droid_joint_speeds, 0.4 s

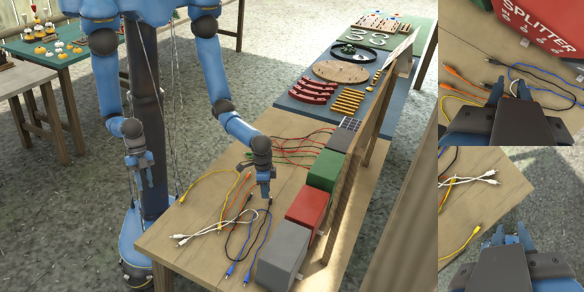R joints 1 -11 131 0 -96 -1, 430 -220 144, 40 0 -91, 0 -100 0, 30. L joints -6 31 70 -8 -96 54, 640 192 103, 11 14 -98, 76 -65 0, 30. Torso joints 773. Base. Camera 1483 -548 1079, -70 43 -57, 50 86 4

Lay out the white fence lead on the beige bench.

[0.00, 0.00, 0.00, 0.00, 0.00, 0.00, 0.68, -0.03, 0.04, -0.46, -0.04, 0.32, 0.62, 0.80, 0.000, 0.002, -0.001, 0.000]
